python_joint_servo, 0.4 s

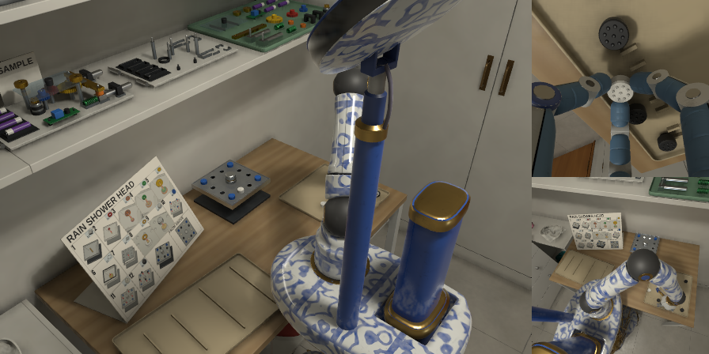R joints 54 38 -17 118 24 27 -27, 209 -376 37, 0 0 -100, 48 -88 0, 20, tips 0 -18 146, 16 9 146, -15 9 146. Torso joints 578. Base. Camera -408 829 1118, 53 -61 -59, -76 -65 -2
arm.servo_j([0.946, 0.669, -0.297, 2.052, 0.414, 0.474, -0.478])
arm.gripper.move(0.020)
arm.move_thumb(0.000, -0.018, 0.146)
arm.move_index(0.016, 0.009, 0.146)
arm.move_middle(-0.015, 0.009, 0.146)
torso.move(0.578)
base.move(0.000, 0.000, 0.000)

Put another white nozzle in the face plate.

arm.servo_j([0.715, 0.590, -0.355, 2.040, 0.372, 0.569, -0.269])
arm.gripper.move(0.005)
arm.move_thumb(0.000, -0.014, 0.144)
arm.move_index(0.010, 0.006, 0.144)
arm.move_middle(-0.009, 0.006, 0.144)
